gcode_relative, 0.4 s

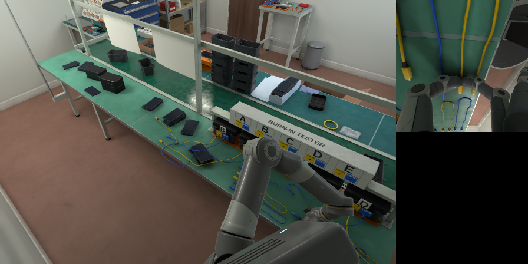R -42 -480 756, 24 4 -97, -1 100 4, 0, tips 0 -14 158, 30 125 157, 0 9 161, -30 125 157. Base. Camera -42 220 1868, 49 -55 -68, -76 -65 -3

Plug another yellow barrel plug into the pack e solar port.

G91 G1 X-0.2 Y-0.2 Z6.6 A0.0 B0.0 C0.0 S0.1
M100 (thumb) 0.0 2.8 -1.6
M100 (index) 0.0 -5.0 3.8
M100 (middle) 0.0 -1.9 -3.0
M100 (ring) 0.0 -9.7 7.6
